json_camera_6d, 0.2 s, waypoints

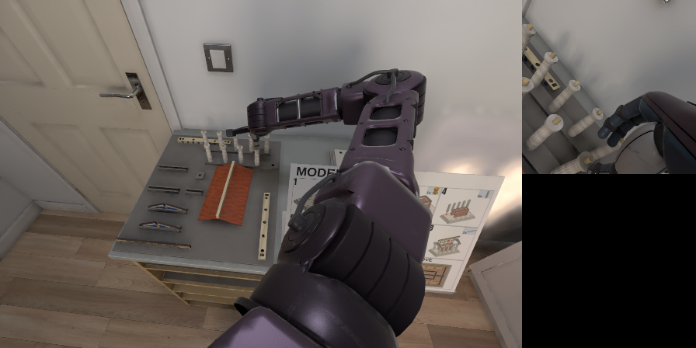R -14 -105 725, 3 58 82, -9 -81 58, 25, tips 12 20 105, 20 58 106, 5 58 105, -8 34 55, -17 33 50. Base. Head -56 50. Camera 614, 0 -64 -77
{"arm": {"position": [-0.014, -0.105, 0.725], "rotation": [-0.995, 0.097, -0.028, -0.095, -0.810, 0.579], "gripper": 0.025, "thumb": [0.012, 0.020, 0.105], "index": [0.020, 0.058, 0.106], "middle": [0.005, 0.058, 0.105], "ring": [-0.008, 0.034, 0.055], "little": [-0.017, 0.033, 0.050]}, "base": [0.000, 0.000, 0.000], "head": [-0.981, 0.877]}

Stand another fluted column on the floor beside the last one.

{"arm": {"position": [-0.015, -0.094, 0.738], "rotation": [-0.995, 0.097, -0.027, -0.095, -0.810, 0.579], "gripper": 0.025, "thumb": [0.013, 0.021, 0.105], "index": [0.020, 0.058, 0.106], "middle": [0.005, 0.058, 0.105], "ring": [-0.008, 0.034, 0.055], "little": [-0.017, 0.033, 0.050]}, "base": [0.000, 0.000, 0.000], "head": [-0.978, 0.876]}
